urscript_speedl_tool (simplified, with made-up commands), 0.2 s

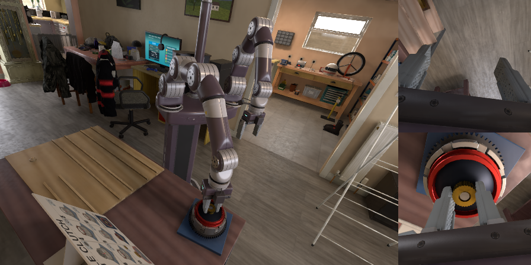R 127 560 427, 0 100 0, 98 0 19, 33. L 299 427 754, 0 100 0, 89 0 46, 94. Base. Camera 665, 8 51 86, 99 -15 0

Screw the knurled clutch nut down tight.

right: speedl(in_tool([0.000, 0.000, 0.000, 0.00, 0.00, 2.08]), a=5)
right: rq_move(252)
left: speedl(in_tool([0.000, 0.000, 0.000, 0.00, 0.00, 0.00]), a=5)
left: rq_move(0)
set_base([0.000, 0.000, 0.00])
